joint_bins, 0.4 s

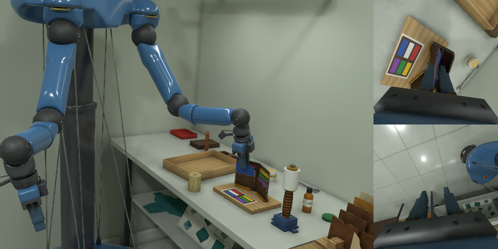R joints 48 33 65 13 -105 -108, 461 -574 907, 8 23 -97, -88 47 4, 38. L joints -2 33 65 -20 -99 0, 627 276 916, -1 34 -94, -2 94 34, 14. Torso joints 737. Base. Camera 1382 -1146 1464, -58 78 -24, 79 61 6

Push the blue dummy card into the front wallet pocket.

128 128 128 128 128 128 104 120 129 129 127 122 134 38 128 128 128 128
